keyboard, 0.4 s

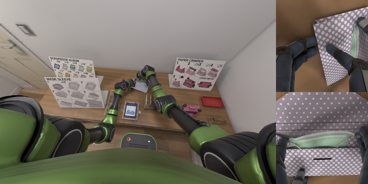R 35 805 585, 5 100 8, 95 -2 -32, 126, tips 0 -75 146, 12 74 147, -12 73 147. L -50 805 518, 22 94 27, 59 -34 73, 15, tips 0 16 145, 12 -17 147, -12 -16 147. Base. Head 6 60. Camera 826, 0 87 50, 100 0 0

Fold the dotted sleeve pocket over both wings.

R> d1 s1 x10 L> d1 r1 w3 thumb 0 1 0
